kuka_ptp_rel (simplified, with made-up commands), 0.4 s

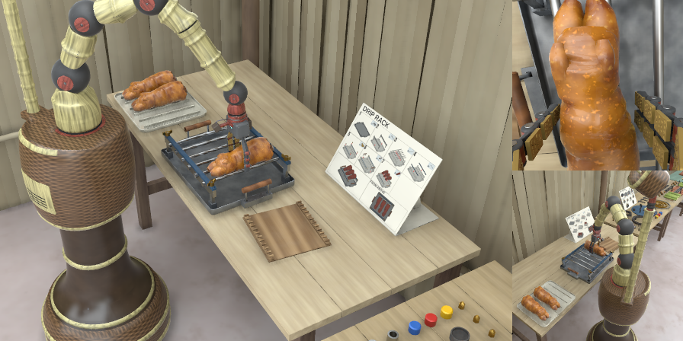R joints 55 23 37 87 0 30 -30, 366 -470 112, 3 -4 -100, 41 91 -2, 98. Torso joints 282. Base. Camera -1076 -1767 1462, 62 53 -58, 65 -76 0

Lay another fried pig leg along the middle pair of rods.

PTP_REL {A1 -1.00, A2 -5.88, A3 -1.68, A4 3.26, A5 -0.14, A6 4.25, A7 1.12}
